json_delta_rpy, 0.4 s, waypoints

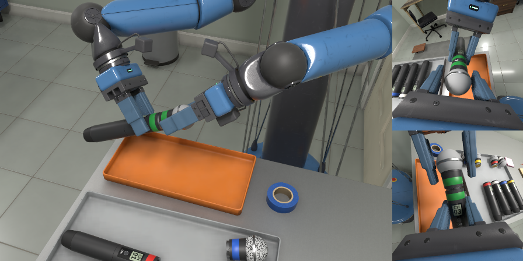R 368 -349 128, 48 56 -68, 87 -19 46, 35. L 370 -288 152, 12 -81 -58, -89 17 -42, 62. Camera 882 -159 645, -70 -12 -70, -17 98 0

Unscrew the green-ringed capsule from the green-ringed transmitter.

{"right": {"position": {"x": -0.2, "y": 0.1, "z": 0.9}, "rotation": {"roll": 0.0, "pitch": -0.1, "yaw": 0.0}, "grip": 0.27}, "left": {"position": {"x": 2.1, "y": -1.1, "z": 2.4}, "rotation": {"roll": 8.0, "pitch": -42.3, "yaw": -21.2}}}
